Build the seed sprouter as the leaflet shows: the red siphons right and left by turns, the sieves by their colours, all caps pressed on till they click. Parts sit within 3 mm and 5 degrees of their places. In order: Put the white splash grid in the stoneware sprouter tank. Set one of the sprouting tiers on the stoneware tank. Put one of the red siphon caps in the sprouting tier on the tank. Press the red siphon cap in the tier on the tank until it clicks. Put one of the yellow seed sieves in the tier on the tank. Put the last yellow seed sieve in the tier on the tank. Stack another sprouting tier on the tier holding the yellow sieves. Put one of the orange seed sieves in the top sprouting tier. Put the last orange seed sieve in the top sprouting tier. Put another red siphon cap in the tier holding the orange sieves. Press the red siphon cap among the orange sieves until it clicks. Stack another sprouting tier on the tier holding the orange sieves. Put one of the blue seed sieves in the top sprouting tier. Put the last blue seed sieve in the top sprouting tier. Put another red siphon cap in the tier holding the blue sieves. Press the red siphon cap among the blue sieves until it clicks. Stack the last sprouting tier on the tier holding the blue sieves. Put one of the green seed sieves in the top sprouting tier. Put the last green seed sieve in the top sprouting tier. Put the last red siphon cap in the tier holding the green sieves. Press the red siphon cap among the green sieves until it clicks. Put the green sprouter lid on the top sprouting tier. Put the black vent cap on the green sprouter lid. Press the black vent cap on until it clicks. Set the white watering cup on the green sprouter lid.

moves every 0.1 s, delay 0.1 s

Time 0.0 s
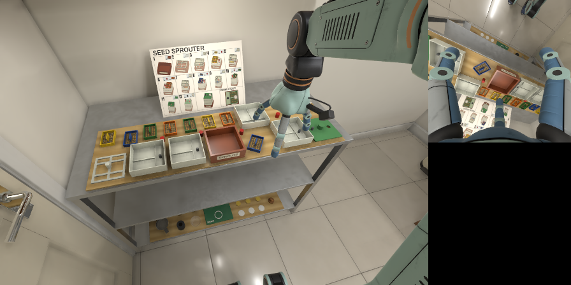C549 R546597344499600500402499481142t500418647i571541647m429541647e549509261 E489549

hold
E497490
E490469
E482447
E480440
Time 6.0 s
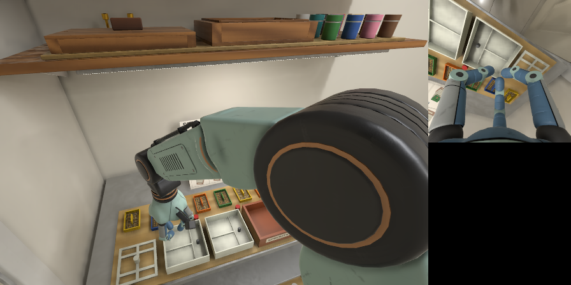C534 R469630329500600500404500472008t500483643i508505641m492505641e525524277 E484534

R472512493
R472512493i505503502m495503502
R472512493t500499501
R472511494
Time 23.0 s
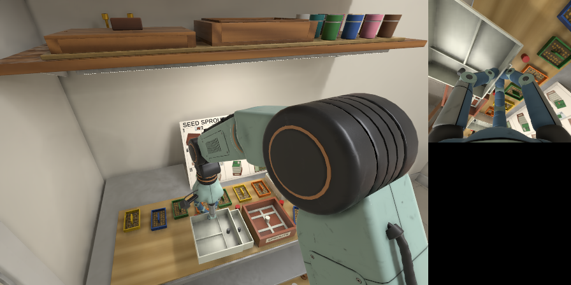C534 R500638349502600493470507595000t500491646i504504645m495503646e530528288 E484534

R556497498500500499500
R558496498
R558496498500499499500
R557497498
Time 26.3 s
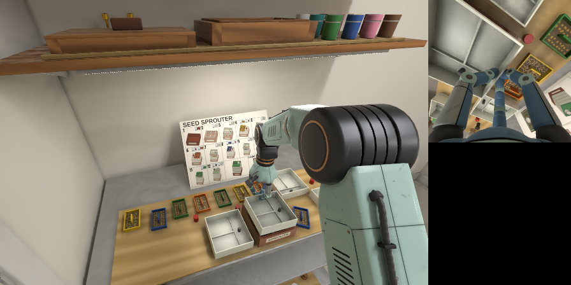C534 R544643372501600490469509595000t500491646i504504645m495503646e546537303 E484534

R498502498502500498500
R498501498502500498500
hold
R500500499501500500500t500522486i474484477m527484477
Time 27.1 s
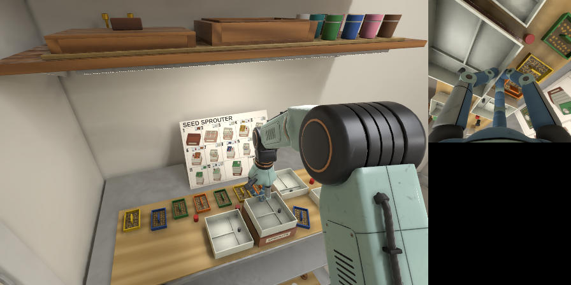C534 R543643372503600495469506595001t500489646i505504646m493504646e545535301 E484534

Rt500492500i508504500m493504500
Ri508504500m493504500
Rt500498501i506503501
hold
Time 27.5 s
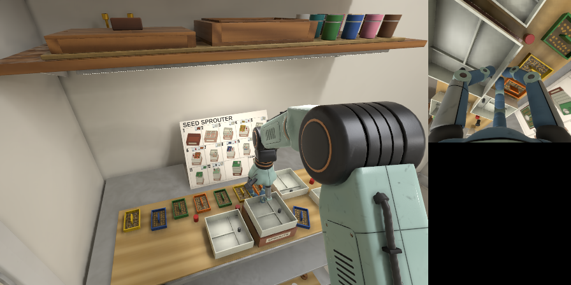C534 R543643372503600495469506595016t500481646i512508646m488507646e545535301 E484534

Ri502500501
hold
hold
R500494500
R500486500
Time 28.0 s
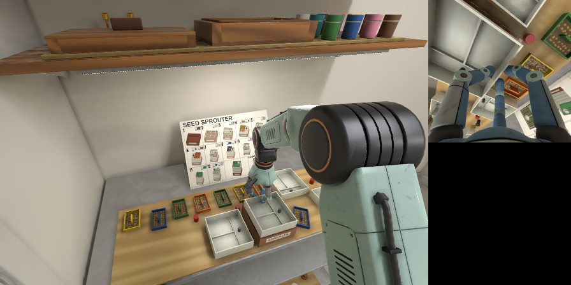C534 R543643372503600495469506595019t500482647i515509647m485509646e545535301 E484534

R498477499
R494473499500497500500t500494500i505503500m494503501
R477478496500486501500
R459490492500475502500
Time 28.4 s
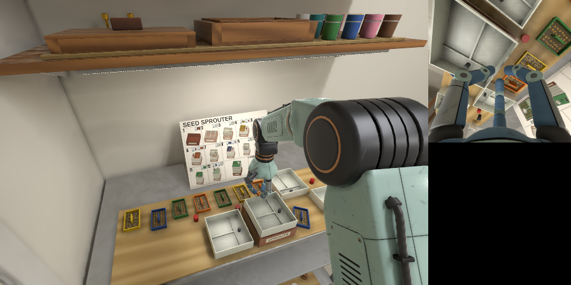C534 R542635371503600495467506594021t500481647i516509647m484509646e545532298 E484534

R448500490500469502500m498501500
R446506490500467502500i501501500
R445509489500466503500
R446510489501468503500
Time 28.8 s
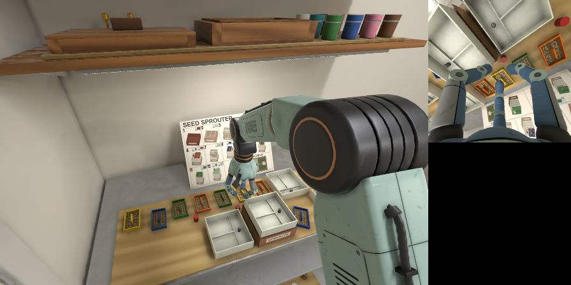C534 R522633368503600496430504572031t500476647i520512647m479512647e538531295 E484534

R446510489501468502500
R447510489501468502500
R451510491501470502500
R457509492501473501500
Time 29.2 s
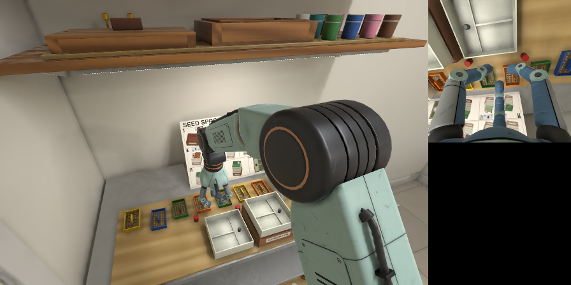C534 R498638363501600499405501530031t500476647i521512647m479512647e529533294 E484534

R469506494501481501500
R480504496500488501500
R491501499
hold
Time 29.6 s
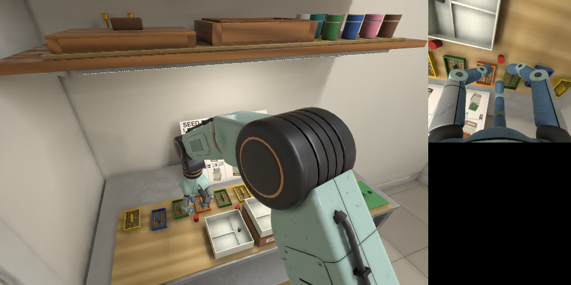C534 R484641360500600500400500500031t500476647i521512647m479512647e523535295 E484534

hold
hold
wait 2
R500500500500499500500
hold
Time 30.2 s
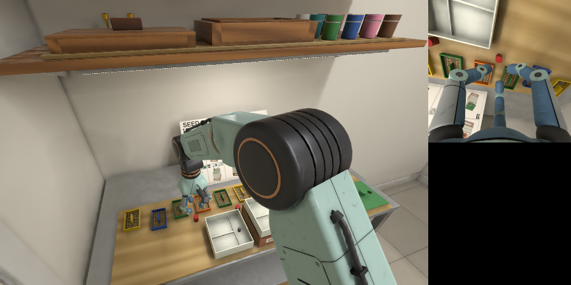C534 R483640360500600500400500499031t500476647i521512647m479512647e523536295 E484534

hold
R501506499
R502513498
R502521498
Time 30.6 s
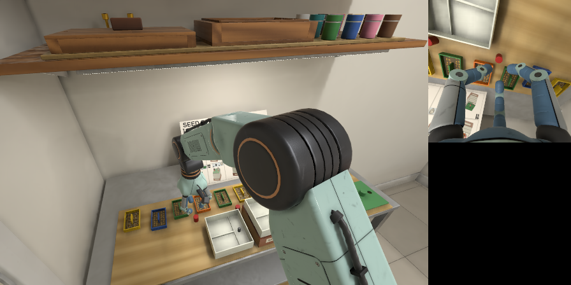C534 R483641360500600500400500498031t500476647i521512647m479512647e523536295 E484534

R502526499
R501526499
R500520500
R500515500
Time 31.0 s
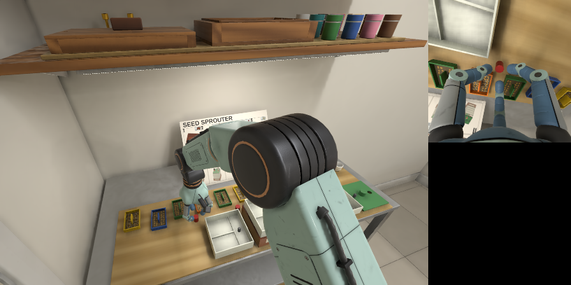C534 R484651359500600500400500498031t500476647i521512647m479512647e521539298 E484534

R500511500
R500506500
hold
hold
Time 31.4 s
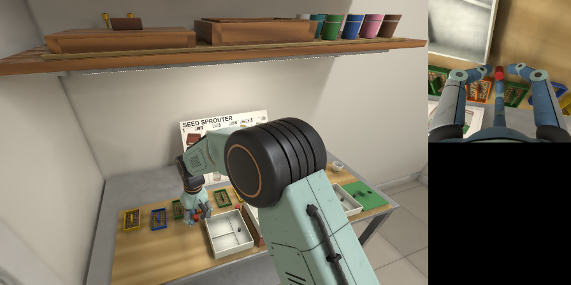C534 R484656359500600500400500498031t500476647i521512647m479512647e520541300 E484534

Rt500505500i496497500m505497500
hold
Rt500505500i495497500m505497500
Rt500505500i495498500m505497500
Rt500505500i495498500m505497500
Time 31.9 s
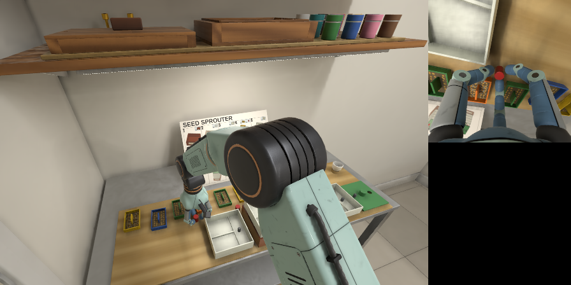C534 R484656359500600500400500498022t500481647i517509647m484509647e520541300 E484534

Rt500505500i495497500m505497500
Rt500501499i499499499m502499499
Rt500504498i495497497m506496497
Rt500507496i490494494m510494494
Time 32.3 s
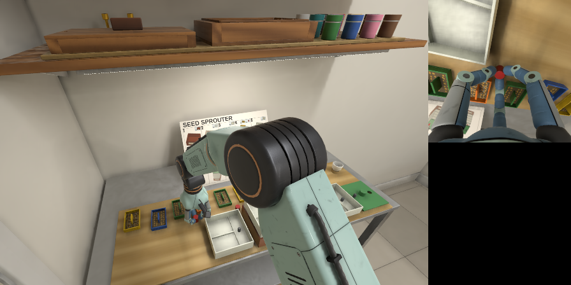C534 R484656359500600500400500498016t500484647i514508648m486508648e520541300 E484534

Rt500509496i488493494m512493493
Ri489494494
hold
R500497500
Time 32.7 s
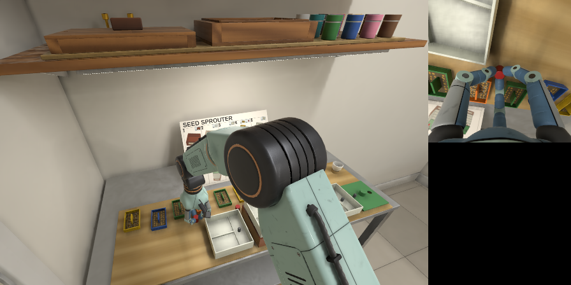C534 R484656359500600500400500498014t500485646i513507646m488507647e520541300 E484534

R500491500
R500481500
R500470500
R500467500
